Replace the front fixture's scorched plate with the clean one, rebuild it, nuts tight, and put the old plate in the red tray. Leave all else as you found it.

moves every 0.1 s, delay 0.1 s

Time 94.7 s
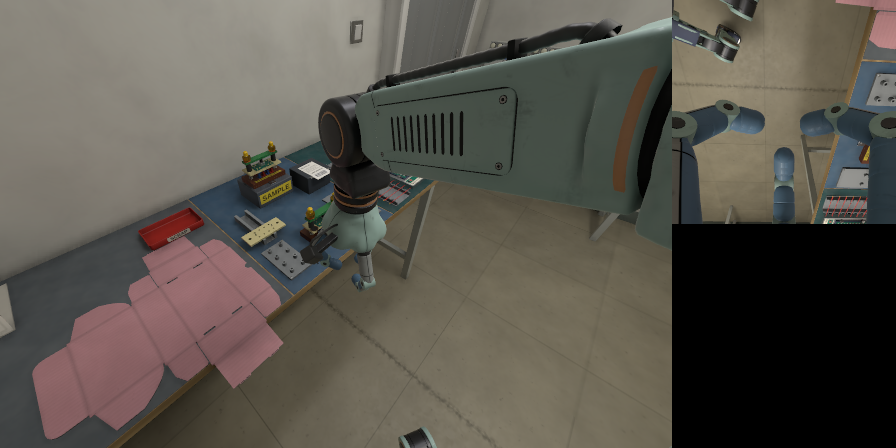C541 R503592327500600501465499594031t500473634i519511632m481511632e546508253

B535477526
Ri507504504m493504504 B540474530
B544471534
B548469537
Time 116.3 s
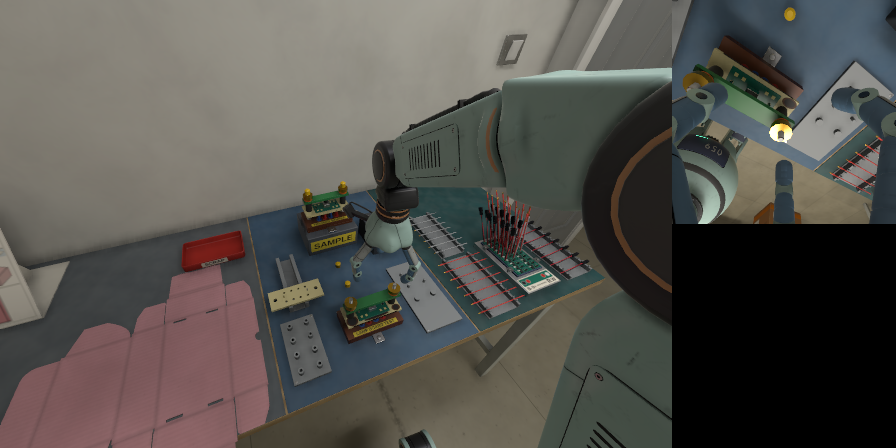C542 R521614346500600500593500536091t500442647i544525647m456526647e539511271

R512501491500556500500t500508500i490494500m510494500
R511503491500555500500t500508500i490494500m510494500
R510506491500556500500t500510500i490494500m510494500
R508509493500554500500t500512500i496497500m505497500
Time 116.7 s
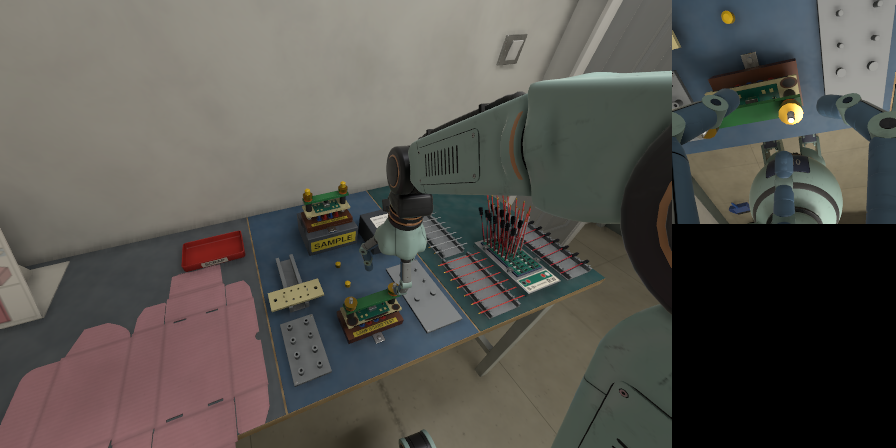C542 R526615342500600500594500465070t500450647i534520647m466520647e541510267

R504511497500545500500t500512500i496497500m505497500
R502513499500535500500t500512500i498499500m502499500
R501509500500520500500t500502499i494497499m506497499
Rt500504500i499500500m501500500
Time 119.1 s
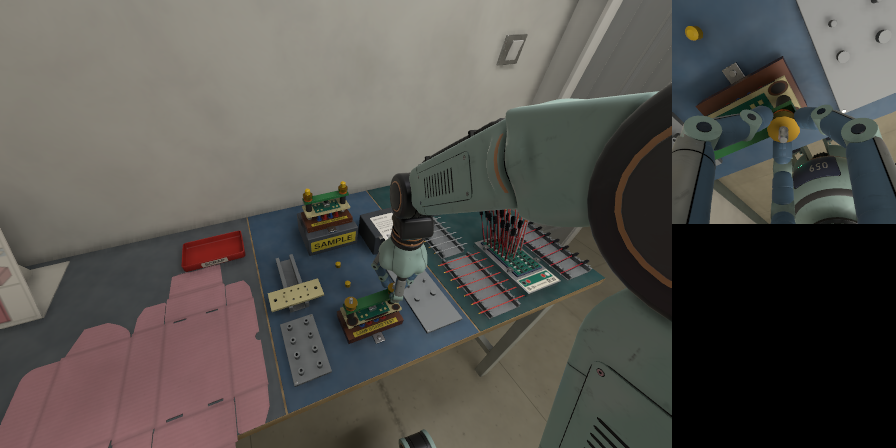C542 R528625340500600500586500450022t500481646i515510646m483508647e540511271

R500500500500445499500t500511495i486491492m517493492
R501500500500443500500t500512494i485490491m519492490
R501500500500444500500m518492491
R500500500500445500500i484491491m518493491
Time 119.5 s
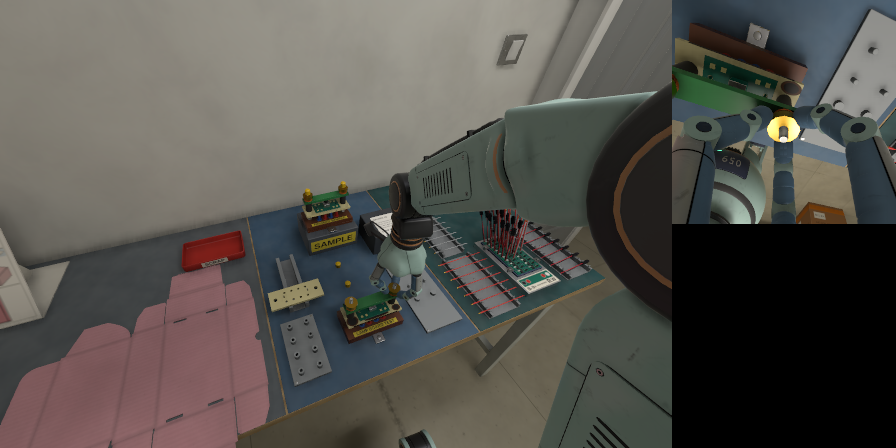C542 R528625340500600499595500530021t500480646i516508646m484509646e540511271

R500500500500443500500t500513494
R501499500500443500500
R501499500500443500500
R500500500500444500500
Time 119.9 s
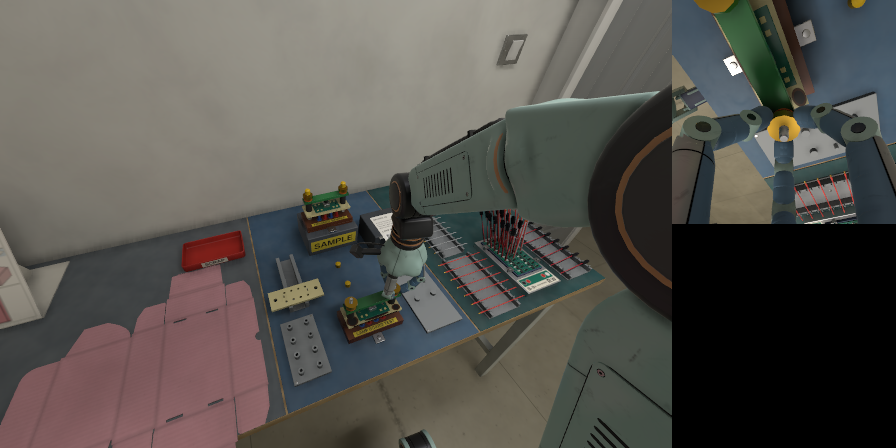C542 R528625340500600500541500591021t500481646i516509646m484509646e540511271

R500500500501444500500
R501500500501443499500
R501500501500443499500
R500500501500445499500
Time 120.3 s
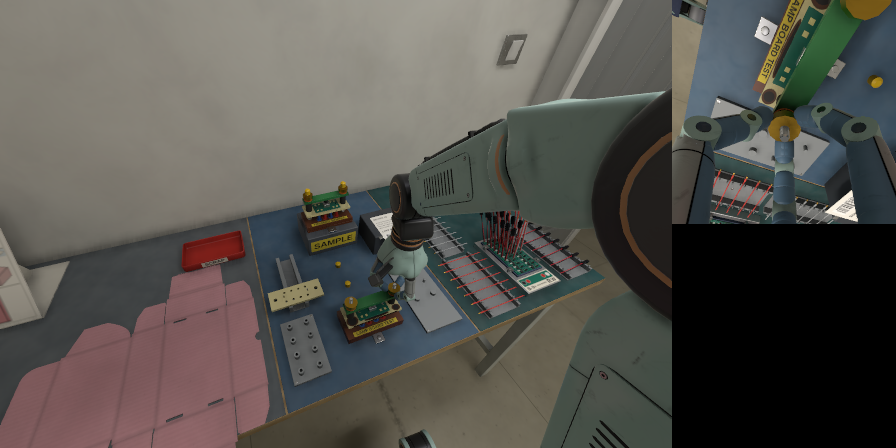C542 R528625340500600500460500592021t500481646i516509646m485509646e540511270

R500500501500444500500
R500499500500443500500
R500500500500443499500
R500500500500444499500
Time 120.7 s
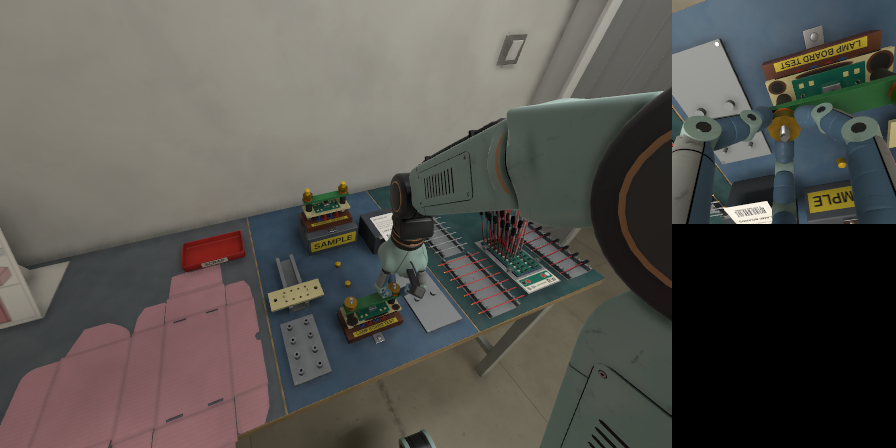C542 R528625340500600500405500532021t500481646i516509646m485510646e540511270

R500499500500444500500
R501500500500444500500t500512495i482492491m517492491
R501500500501443499500
R500499500501443499500
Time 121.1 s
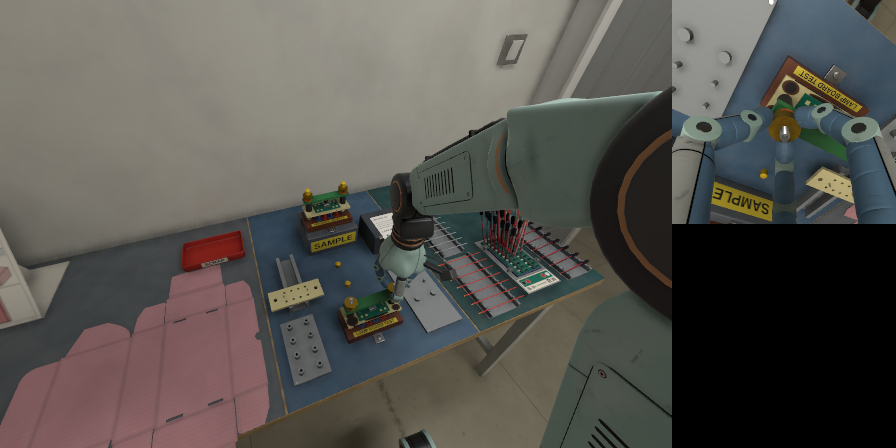C542 R528625340500600500413500450021t500482646i516510646m484510647e540511271

R500500500500445500500
R500500500500444500500
R500500500500447499500
R500500500500467499500
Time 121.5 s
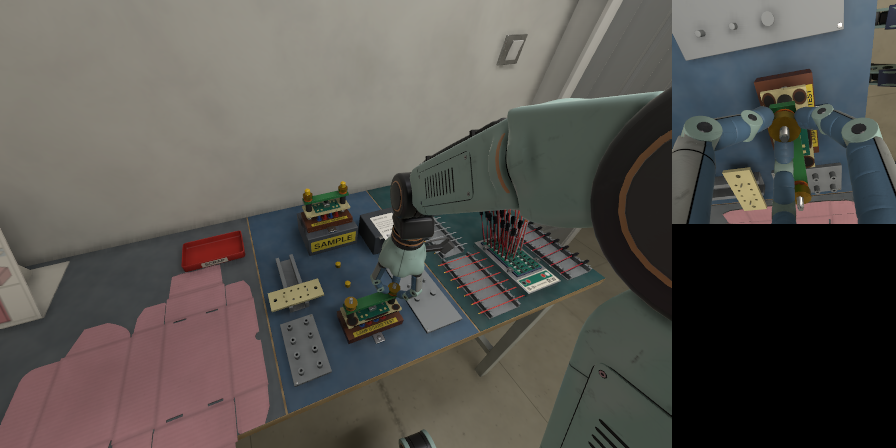C542 R528625340499600500468500405021t500481646i515510646m484509647e540511270

R500500500500488500500
hold
hold
R500500500500502500500t500508496i487492493m514495493
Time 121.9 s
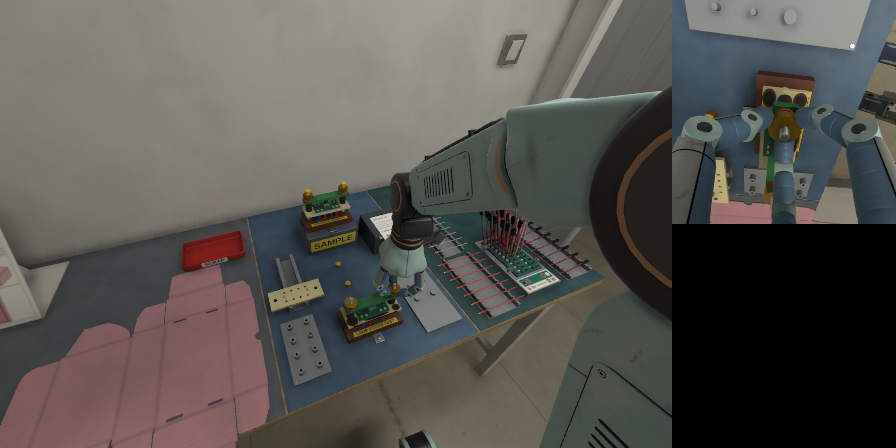C542 R528625340500600500497500400021t500481646i515510646m484509647e540511271

R500500500500504500500t500503499i496497498m505498498
R500500500500507500500t500499500i501501500m499500500
R500500500500513500500t500497500i502502500m497501500
R500500500500524500500t500496500i503503500m497502500
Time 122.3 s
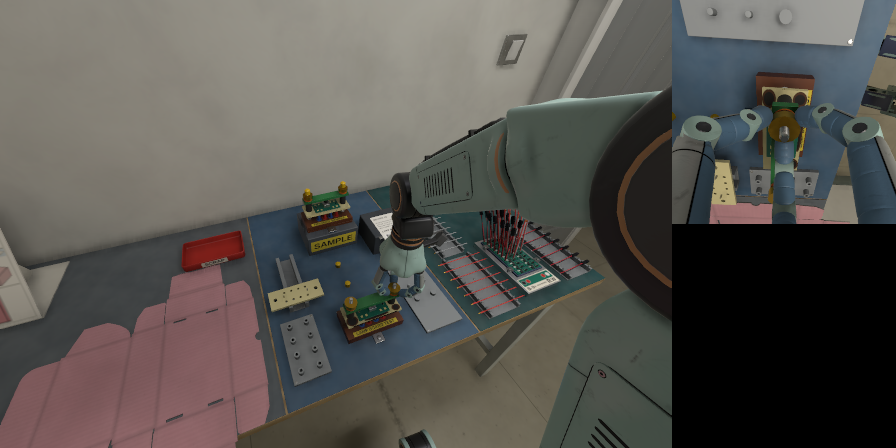C542 R528625340500600500489500401024t500480646i517510647m483510647e540511271

R500500500500536500500i502502500m497501500
R500500500500546500500t500499500
R500500500500553500500i501501500m498501500
R500500500500556501500t500499500i501500500
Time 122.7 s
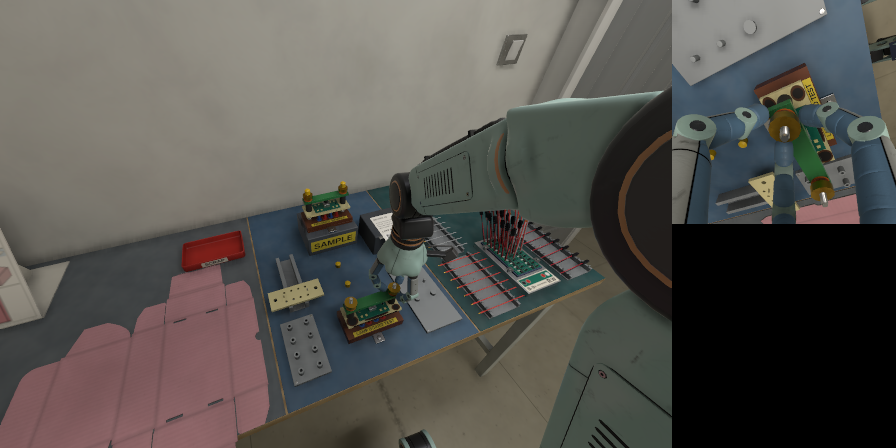C542 R528625340500600500436500423030t500477646i519512647m480511647e540511270

R500500500500556501500t500499500i501500500
R500500500500555500500i501500500
R500500500500557500500
R500500500500557501500
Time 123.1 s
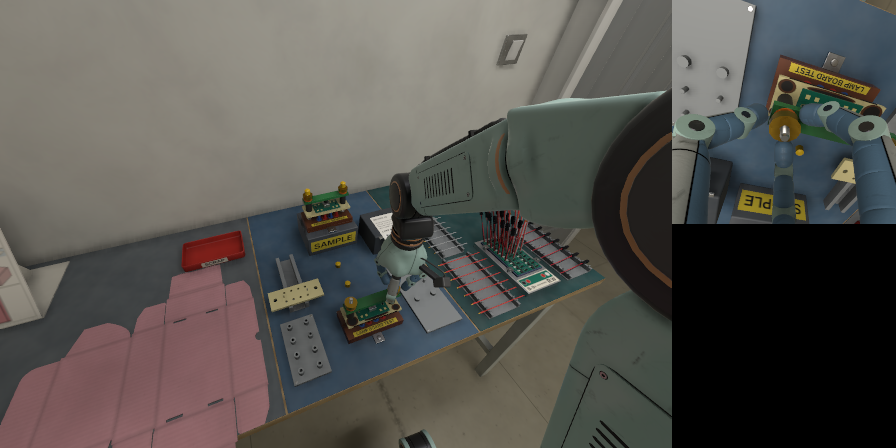C542 R528625340500600500400500496032t500476646i520512647m479512647e540511270

R500500500500556501500
R500500500499557500500
R500500500499556500500
R500500500500557501500
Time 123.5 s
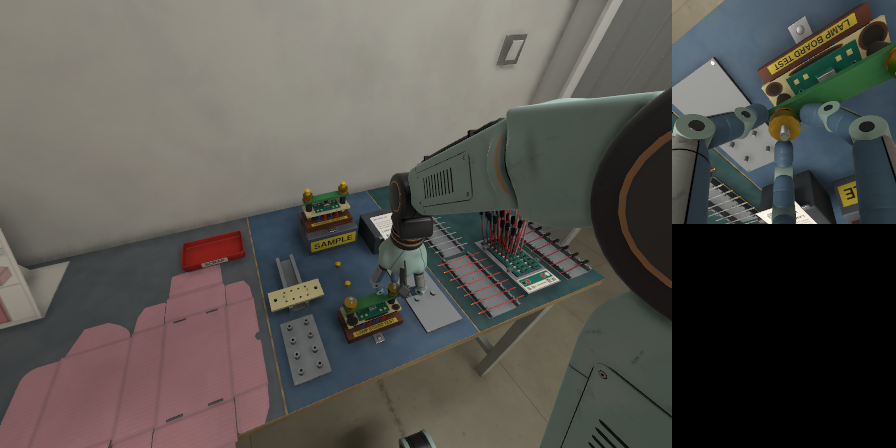C542 R528625340501600500431501572032t500476646i521512647m479512647e540511270

R500500500500556501500
R500500500500557500500
R500500500500555500500
R500500500500556501500
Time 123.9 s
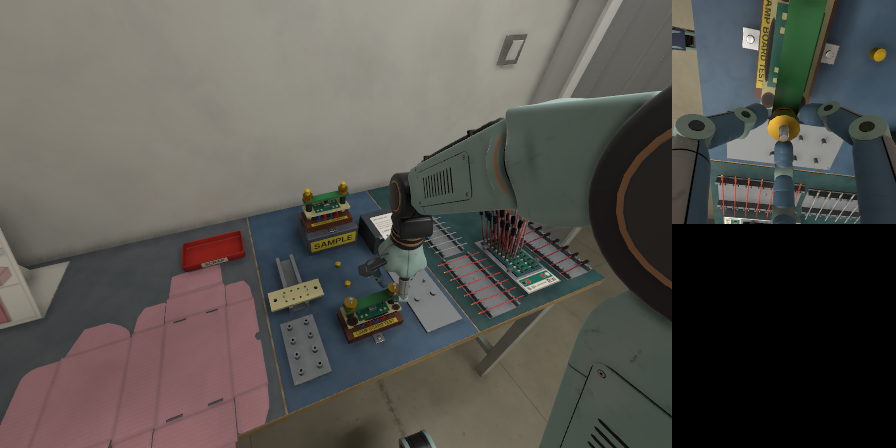C542 R528625340501600500508500600033t500476646i521512647m479512647e540511271

R500500500500556501500
R500500500500557500500
R500500500500556500500
R500500500500557500500
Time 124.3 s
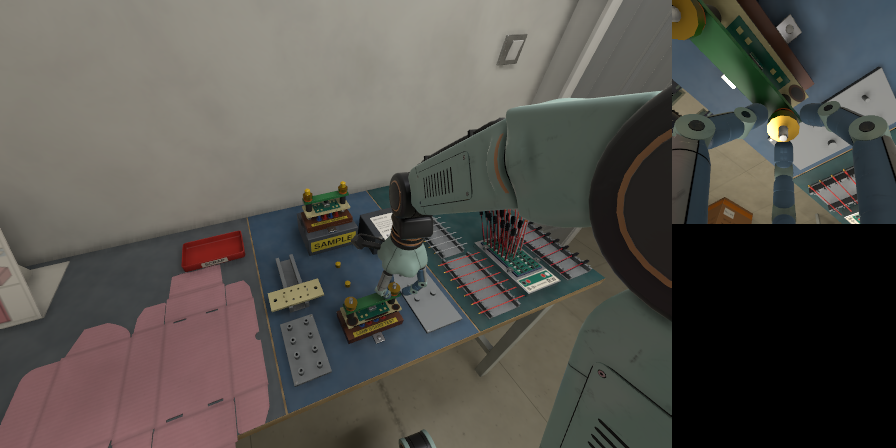C542 R528625340500600500579500561033t500476646i521512647m479512647e540511271

R500500500500557501500
R500500500500557501500
R500500500500556500500
R500500500500556500500
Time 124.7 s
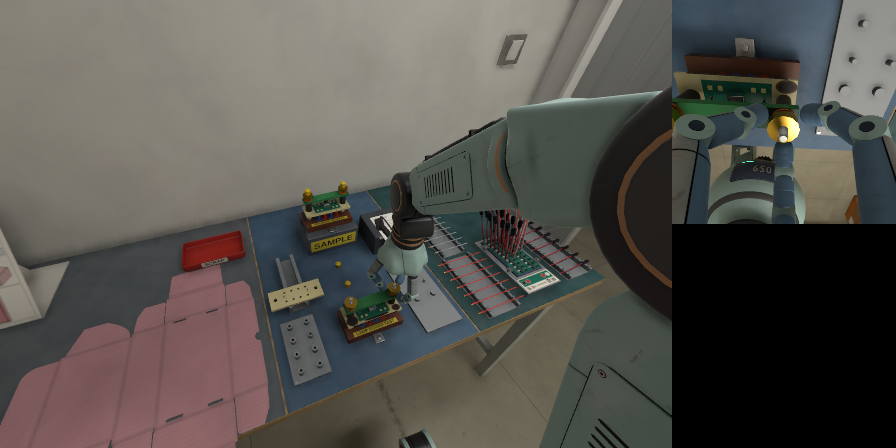C542 R528625340500600500598500482033t500476646i521512647m479512647e540511271

R500500500500557500500
R500500500500556501500
R500500500500552501500
R500500500500534500500
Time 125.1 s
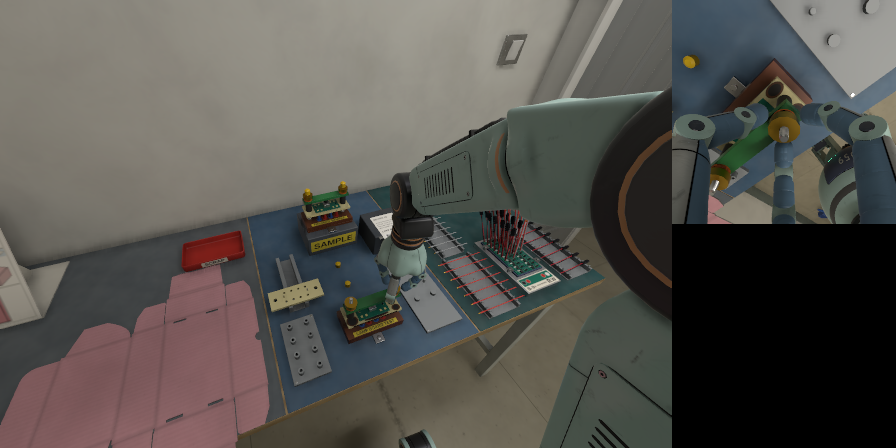C542 R528625340499600500552500415033t500476646i521512647m479512647e540511270

R500500500
hold
R500500500500500500500
hold
Rt500504500i496497500m505497500
R500500500500498500500
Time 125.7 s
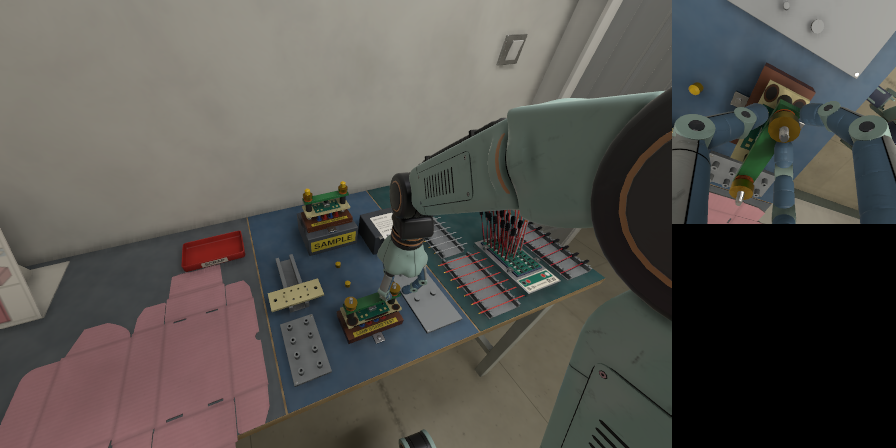C542 R528625340500600500534500406032t500476646i521512647m479512647e540511270

R500500500500496500500t500504500i496497500m505497500
R500500500500496500500t500504500i495497500
R500500500500496500500t500504500i500500499m501500499
R500500500500492500500t500501500i498499499m503499499
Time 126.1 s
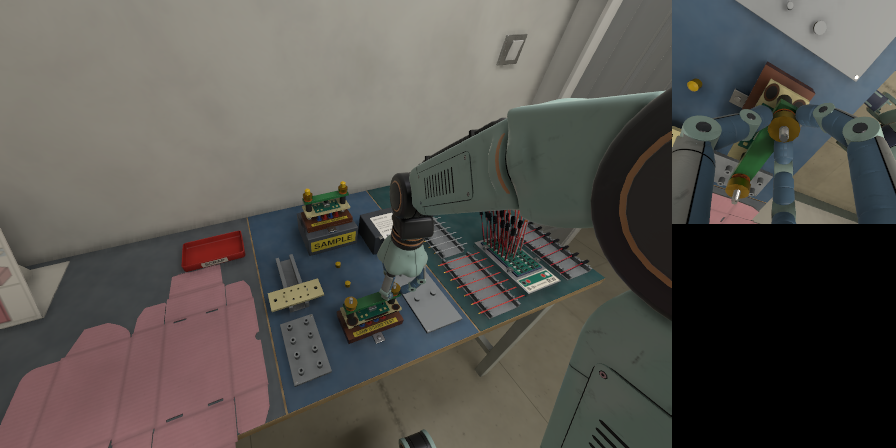C542 R528625340500600500539500408024t500480647i518510647m482510647e540511270

R500500500500487500500t500504498i493495496m509496496
R500500500500476500500t500508496i487492494m514493494
R500500500500464500500t500509496
R500500500500455499500t500507497i490494495m511495495
